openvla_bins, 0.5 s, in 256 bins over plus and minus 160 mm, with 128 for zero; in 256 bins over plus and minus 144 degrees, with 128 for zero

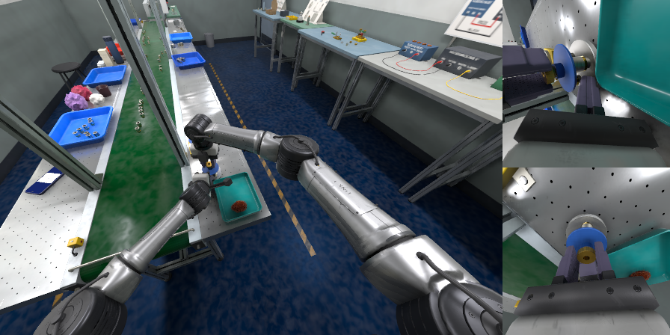R -174 -20 690, -1 63 77, 100 2 -1, 29. L -185 47 700, -4 -28 96, 3 96 28, 0. Base. Head -38 50. Camera 591, 0 -64 -77

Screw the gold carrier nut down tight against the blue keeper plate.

128 128 128 128 164 170 0 128 128 128 128 128 128 0 128 128 128 128 128
